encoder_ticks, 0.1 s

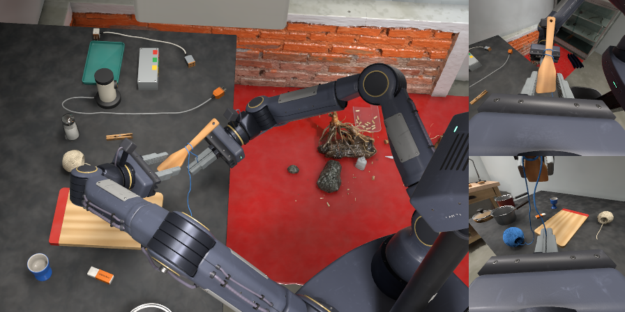R joints 6 67 27 76 47 47 58, 553 127 937, -3 97 -23, 100 3 0, 0. L joints 16 37 -2 74 42 85 64, 542 201 1038, 3 -88 -47, -100 -4 1, 38. Torso joints 495. Camera -174 599 2309, 42 -35 -83, -59 -80 3
2114,2814,2351,2911,2579,2583,2706,0,2235,2468,2023,2888,2525,3012,2774,38,495

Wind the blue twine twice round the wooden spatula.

2155,2747,2345,2973,2573,2603,2705,3,2235,2467,2023,2889,2525,3011,2774,29,495
